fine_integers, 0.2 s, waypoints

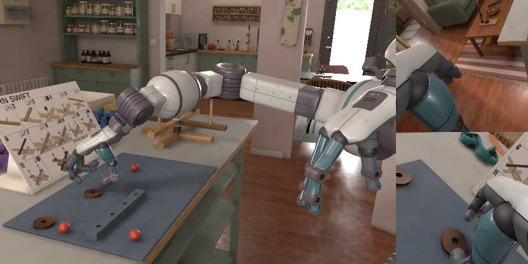R 867 -473 897, 4 3 -100, 90 -44 3, 34, tips 24 21 138, 24 95 139, 9 55 92. L 585 138 1089, 0 0 -100, -100 0 0, 119, tips 21 14 152, 30 -130 154, 6 -130 154. Base. Camera 1025 495 1331, -43 -86 -28, -90 44 3
86739,-47257,89671,-26662,-16593,-773,3360,2395,2079,13803,2376,9501,13937,875,5458,9249,58483,13796,108949,22219,-22209,-4,11900,2149,1361,15192,2991,-12959,15360,582,-13013,15448,0,0,0

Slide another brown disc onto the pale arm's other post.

86877,-47277,86333,-26663,-16590,-787,3167,2395,2279,13503,2376,9301,13637,877,5387,9207,58509,13799,108927,22216,-22207,-6,11900,2149,1361,15192,2991,-12959,15360,582,-13013,15447,35,11,-4
